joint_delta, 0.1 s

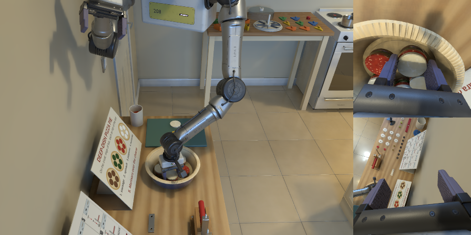R joints 63 -11 -22 95 16 -110 -18, 609 22 727, 64 31 -70, 69 -63 35, 94. L joints 26 17 -59 60 35 -65 79, 447 156 49, 0 0 -100, 65 -76 0, 55. Torso joints 748. Base. Camera 1296 525 1044, -74 -30 -60, -39 92 1

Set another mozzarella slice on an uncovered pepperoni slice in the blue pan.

L500500500500500500498515 B500500500
